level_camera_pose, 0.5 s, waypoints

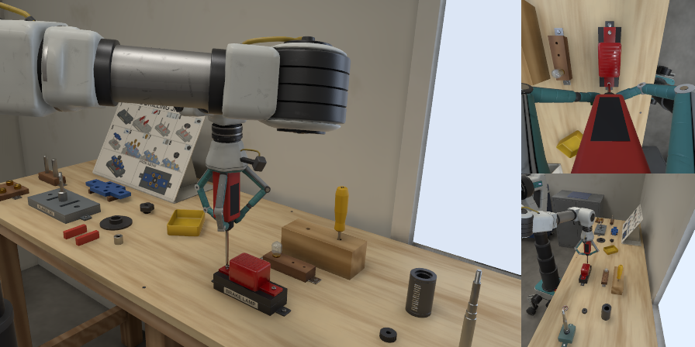R -58 445 919, 1 100 1, -93 1 -37, 26, tips 0 -18 165, 18 10 166, -17 10 166. Base. Camera 567, 1 32 95, 100 -2 0
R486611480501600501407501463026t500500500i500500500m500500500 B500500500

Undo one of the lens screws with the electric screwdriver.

R487603478500600500407500463011t500513493i482490491m516491491
